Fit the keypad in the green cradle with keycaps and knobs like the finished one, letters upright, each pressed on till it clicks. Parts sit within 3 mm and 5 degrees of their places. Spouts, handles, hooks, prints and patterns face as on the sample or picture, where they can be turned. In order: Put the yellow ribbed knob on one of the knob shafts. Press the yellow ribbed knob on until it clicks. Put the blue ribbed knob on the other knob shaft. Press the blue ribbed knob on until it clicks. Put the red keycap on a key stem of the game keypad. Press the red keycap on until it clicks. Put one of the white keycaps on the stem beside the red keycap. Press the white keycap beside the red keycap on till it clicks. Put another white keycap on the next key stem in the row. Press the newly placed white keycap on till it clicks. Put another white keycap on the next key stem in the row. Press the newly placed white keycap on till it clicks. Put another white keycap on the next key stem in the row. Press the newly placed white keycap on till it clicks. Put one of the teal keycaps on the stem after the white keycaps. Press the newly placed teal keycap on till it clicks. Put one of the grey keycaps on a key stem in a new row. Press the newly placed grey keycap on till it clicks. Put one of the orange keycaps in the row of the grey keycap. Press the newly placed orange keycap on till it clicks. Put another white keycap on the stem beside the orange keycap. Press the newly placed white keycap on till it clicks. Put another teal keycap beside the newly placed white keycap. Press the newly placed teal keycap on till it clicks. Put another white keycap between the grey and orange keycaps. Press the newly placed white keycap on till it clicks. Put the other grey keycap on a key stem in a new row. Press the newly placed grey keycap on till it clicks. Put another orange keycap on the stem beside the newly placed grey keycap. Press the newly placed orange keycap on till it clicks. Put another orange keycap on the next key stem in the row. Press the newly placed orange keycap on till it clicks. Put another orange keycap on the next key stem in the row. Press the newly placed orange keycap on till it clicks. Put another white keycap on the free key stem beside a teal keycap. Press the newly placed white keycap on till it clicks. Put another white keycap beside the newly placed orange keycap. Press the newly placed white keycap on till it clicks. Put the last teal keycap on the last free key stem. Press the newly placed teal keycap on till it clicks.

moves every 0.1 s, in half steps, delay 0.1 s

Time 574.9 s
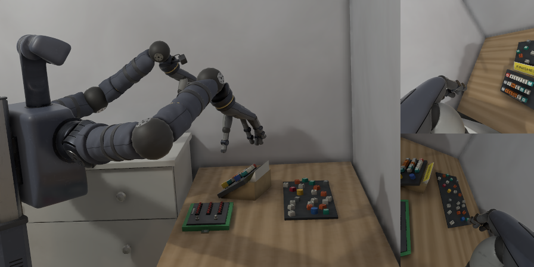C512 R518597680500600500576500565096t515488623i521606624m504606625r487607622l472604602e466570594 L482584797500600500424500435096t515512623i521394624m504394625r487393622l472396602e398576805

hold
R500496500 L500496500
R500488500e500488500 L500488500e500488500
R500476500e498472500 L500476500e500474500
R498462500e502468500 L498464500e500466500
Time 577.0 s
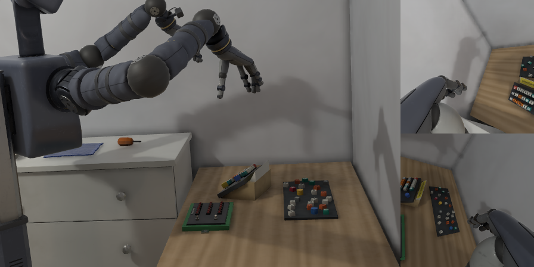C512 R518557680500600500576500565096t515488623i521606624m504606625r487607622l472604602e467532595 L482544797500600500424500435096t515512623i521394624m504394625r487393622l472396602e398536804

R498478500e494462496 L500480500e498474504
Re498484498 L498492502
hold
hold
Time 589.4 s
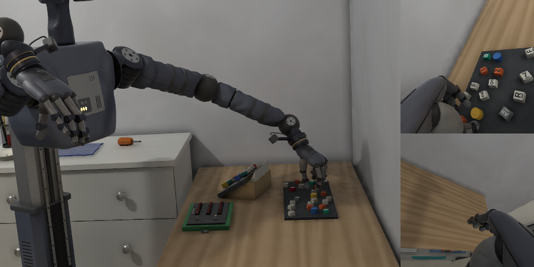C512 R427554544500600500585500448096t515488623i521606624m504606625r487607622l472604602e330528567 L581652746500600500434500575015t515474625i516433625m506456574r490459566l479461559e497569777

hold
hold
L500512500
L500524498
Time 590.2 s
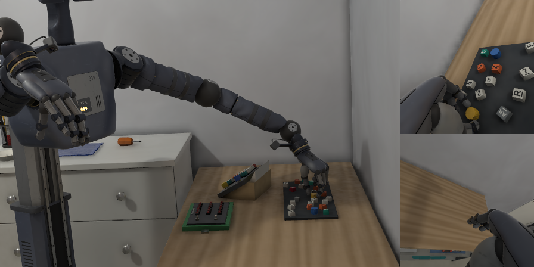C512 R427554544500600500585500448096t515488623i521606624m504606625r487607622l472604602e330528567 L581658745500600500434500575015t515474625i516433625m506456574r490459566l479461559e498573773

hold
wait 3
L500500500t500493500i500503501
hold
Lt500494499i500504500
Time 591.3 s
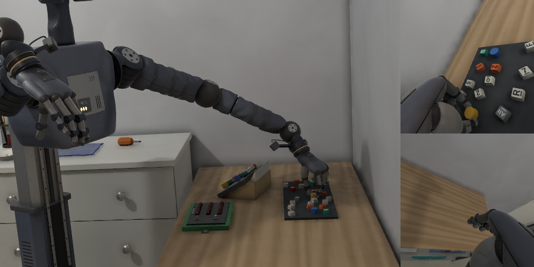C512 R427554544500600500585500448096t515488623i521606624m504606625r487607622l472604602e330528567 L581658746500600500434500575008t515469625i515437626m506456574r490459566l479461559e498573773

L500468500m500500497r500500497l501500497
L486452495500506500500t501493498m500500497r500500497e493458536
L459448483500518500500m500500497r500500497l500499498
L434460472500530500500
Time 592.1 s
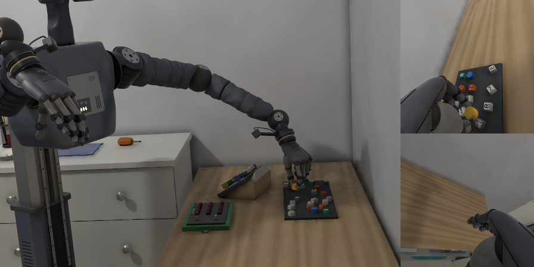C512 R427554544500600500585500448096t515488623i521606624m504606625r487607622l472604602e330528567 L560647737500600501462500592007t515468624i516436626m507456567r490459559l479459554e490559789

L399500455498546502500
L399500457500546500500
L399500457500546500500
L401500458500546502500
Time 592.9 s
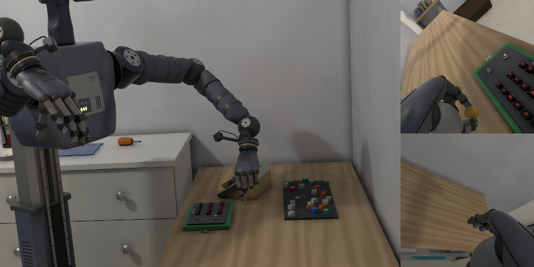C512 R427554544500600500585500448096t515488623i521606624m504606625r487607622l472604602e330528567 L516647719500600501530499595007t515468624i516436626m507456567r490459559l479459554e487556793

L401500456498544502500
L401500458500544500500
L403500460500544500500
L421506465500536502500
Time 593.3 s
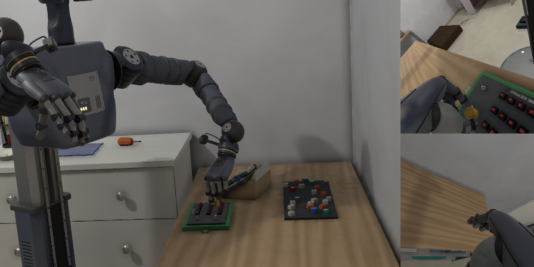C512 R427554544500600500585500448096t515488623i521606624m504606625r487607622l472604602e330528567 L494647709501600500560500580007t515468624i516436626m507456567r490459559l479459554e489560790

L448518478500524502500
L473520490500512500500
L490510497500504500500
hold
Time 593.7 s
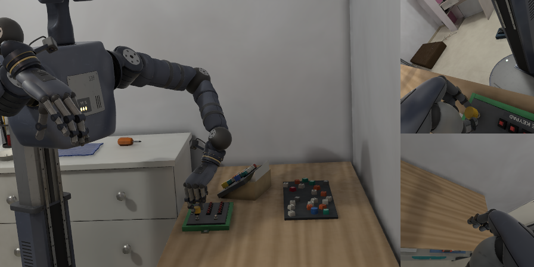C512 R427554544500600500585500448096t515488623i521606624m504606625r487607622l472604602e330528567 L484650705500600500572500569007t515468624i516436626m507456567r490459559l479459554e490564787

hold
hold
L502502498
L504506496
L502510498
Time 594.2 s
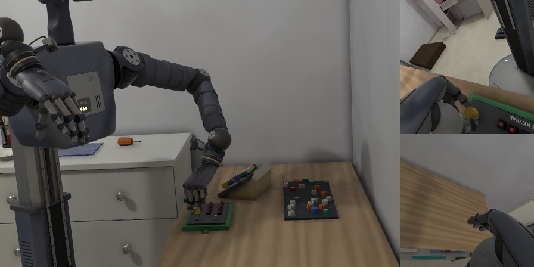C512 R427554544500600500585500448096t515488623i521606624m504606625r487607622l472604602e330528567 L484650705500600500572500569007t515468624i516436626m507456567r490459559l479459554e491564787

L500512500
L500512500
L500512500
L500510500
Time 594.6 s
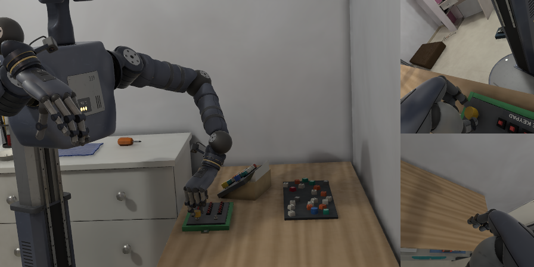C512 R427554544500600500585500448096t515488623i521606624m504606625r487607622l472604602e330528567 L485653705500600500572500569007t515468624i516436626m507456567r490459559l479459554e491566786

L500508500
hold
hold
Lt499496499i500505499
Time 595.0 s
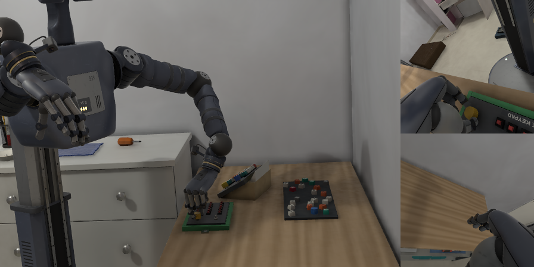C512 R427554544500600500585500448096t515488623i521606624m504606625r487607622l472604602e330528567 L484654705500600500572500569008t516469625i515436626m507456567r490459559l479459554e491566786

Lt500499500i500502500
Lt500501500i500499500
Lt500502500i500498500
Lt500503500i500497500
Lt500504500i500496500
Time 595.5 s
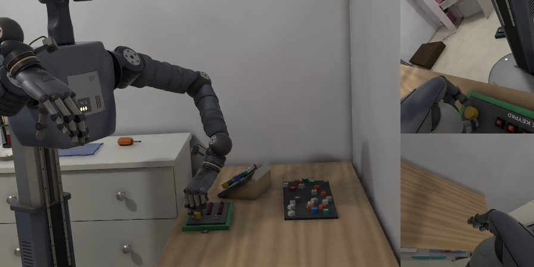C512 R427554544500600500585500448096t515488623i521606624m504606625r487607622l472604602e330528567 L485654705500600500572500569011t515471625i515434626m507456567r490459559l479459554e491566786

Lt500507500i500494500m500500502r500500502l500501502
L500496500m500499503r500501505l500502503
L500486500m500500505
L498476498m500501505r500501503l501501503
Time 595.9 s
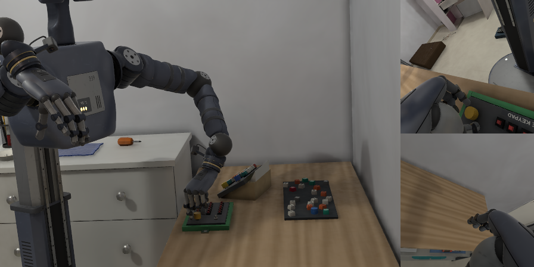C512 R427554544500600500585500448096t515488623i521606624m504606625r487607622l472604602e330528567 L485653705500600500572500569021t515477625i515428626m507455570r490460564l478461556e491566786

L489476487504500502500r500500502
L480484478506500502500
L478494474508500503500l500500501
L480504478
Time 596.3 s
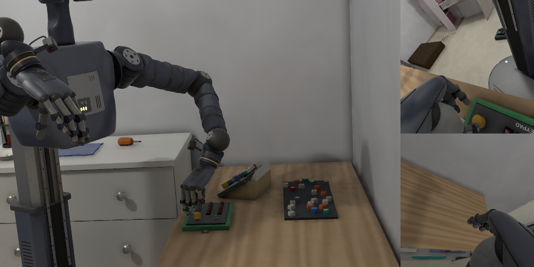C512 R427554544500600500585500448096t515488623i521606624m504606625r487607622l472604602e330528567 L482649702499600503572499569020t515478625i515428626m507457574r490460565l479462558e492566785

L487512487504500502500l500499501
L494516498m500500501
L500518504
L499524506
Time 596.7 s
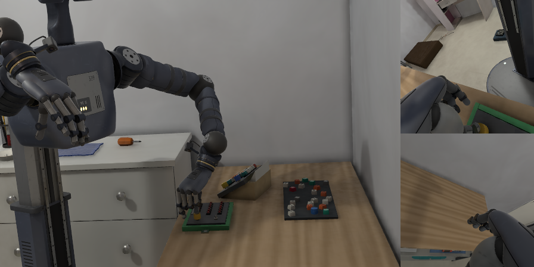C512 R427554544500600500585500448096t515488623i521606624m504606625r487607622l472604602e330528567 L479651699498600506572497569021t515478624i515428626m507457574r490460566l479461559e493569782

L499530506
L501536508t499500500e502508494
Li500500499
Lt499500501
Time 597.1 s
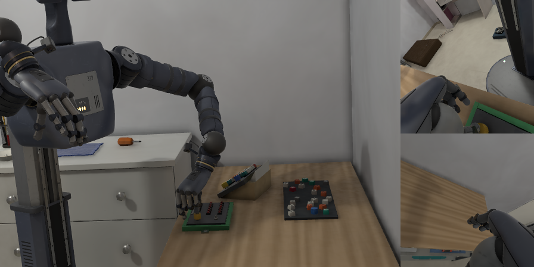C512 R426554544500600500585500448096t515488623i521606624m504606625r487607622l472604602e330528567 L480651699500600507572495570020t516478623i515428626m507457574r490460566l479461559e494569781

L499534508
hold
L499530508t499500502i500503501
L499512508t499499501i499503500
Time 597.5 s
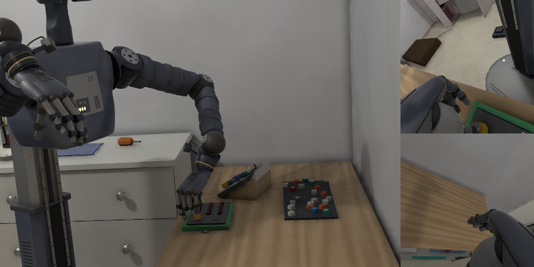C512 R426554544500600500585500448096t515488623i521606624m504606625r487607622l472604602e330528567 L480651699501600507572495569020t516477623i515429625m507457574r490460566l479461559e494569781

L505490508496496506500i499504500
L535478509496472506500t501501501i500501500
L567472510496442502500t501497500i501505499m500500499l500500499
L589482512496420500500t501495499i501507498m500500497r500500497l500500497
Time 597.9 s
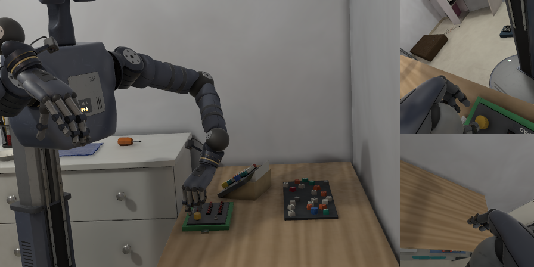C512 R428554544500600500585500448096t515488623i521606624m504606625r487607622l472604602e330528567 L487648701497600505555497583017t515476624i515432625m507457574r490460566l479461559e491564786

L601494513496410500500t500499500i500501500m499500500r500500501l500500501
L605500511498412498500t500496500i500503500m500500499r500500499l501500500
L599500510498418498500t499500500i500498500m500500501r500500502l500500501
L594500510498420498500t499501500i499497500m500500501l500500501
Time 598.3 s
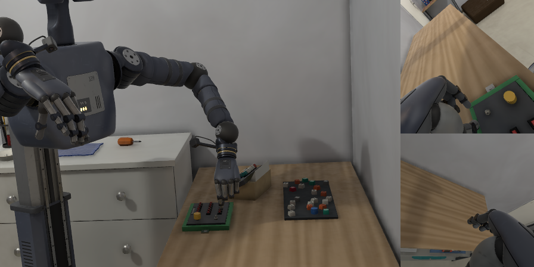C512 R427554544500600500585500448096t515488623i521606624m504606625r487607622l472604602e330528567 L506647703496600502501498600011t515473624i516436625m506457573r490460565l479461559e489559790

L590500510500422498500i499496501e494508503
L590498508500422496500e488532501
L600500508500414496500e484556495
L609502513502406496500e490568481
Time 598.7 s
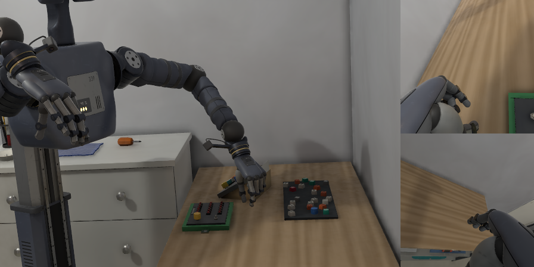C512 R427554544500600500585500448096t515488623i521606624m504606625r487607622l472604602e330529567 L529647705496600499438499578015t515474624i515432626m506457574r490460566l479461560e486565791

L615500514502402496500
L615500512502402496500
L616500510502402496500
L614500510504402496500
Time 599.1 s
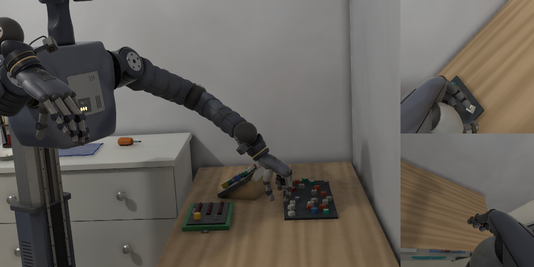C512 R427554544500600500585500448096t515488623i521606624m504606625r487607622l472604602e330528567 L554647708498600498402499517015t515474624i515432626m506457574r490460566l479461560e488581780

L610504509504406496500
L598510508504414498500
L564524505504442498500
L530534501504472498500
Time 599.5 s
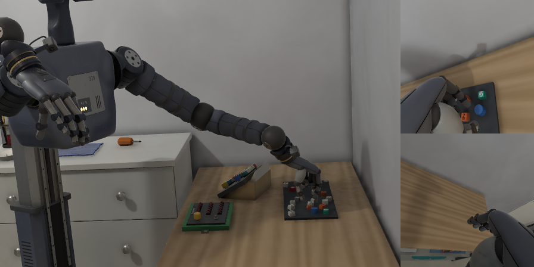C512 R428554544500600500585500448096t515488623i521606624m504606625r487607622l472604602e330528567 L574650710499600499409499459015t515474624i515432626m506457574r490460566l479461560e494591758

L508522501502490498500e506504478
L500506500
hold
L500500498
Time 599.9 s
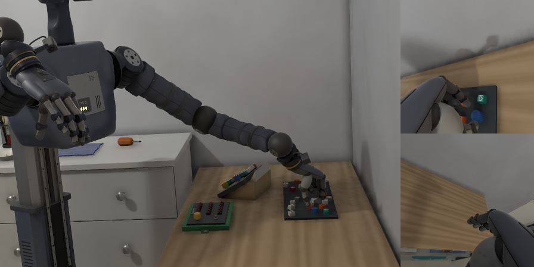C512 R427554544500600500585500448096t515488623i521606624m504606625r487607622l472604602e330528567 L575653710500600500411500455015t515474624i515432626m506457574r490460566l479461560e495592755

hold
hold
hold
L502498500
hold
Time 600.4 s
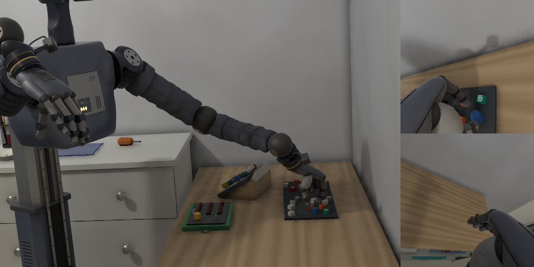C512 R427554544500600500585500448096t515488623i521606624m504606625r487607622l472604602e330528567 L575653710500600500410500455015t515474624i515432626m506457574r490460566l479461560e495592755

L500500498
hold
hold
L498506500
